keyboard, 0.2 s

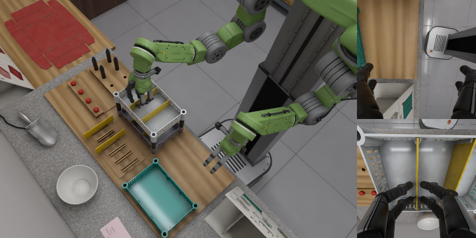R -92 1009 626, -12 98 -13, 69 -1 -72, 14, tips 18 -14 146, 18 15 146, -18 14 146, -18 -14 146. L 249 1052 430, -4 100 5, 74 0 67, 126, tips 18 91 134, 18 -92 135, -18 -91 135, -18 92 135. Base. Camera 1184, 6 88 48, 100 -6 0

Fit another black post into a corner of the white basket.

R> z9 thumb 0 -7 0 index 0 5 0 middle 0 6 0 ring 0 -8 0
